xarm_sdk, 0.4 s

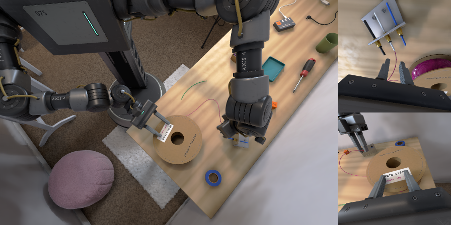R 449 309 80, 49 72 -49, 83 -56 0, 50. L 444 553 73, -19 -14 -97, 58 -82 0, 26. Camera 605 375 717, -33 -6 -94, 2 100 -7
right.set_servo_cartesian([449.3, 308.6, 79.6, -179.9, -60.5, 55.9])
right.set_gripper_position(389)
left.set_servo_cartesian([444.2, 553.3, 73.3, 179.9, 13.8, 35.3])
left.set_gripper_position(204)

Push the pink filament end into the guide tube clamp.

right.set_servo_cartesian([449.6, 308.4, 77.0, -179.5, -60.1, 55.6])
left.set_servo_cartesian([428.2, 545.3, 82.0, 179.8, 13.6, 17.4])
left.set_gripper_position(142)
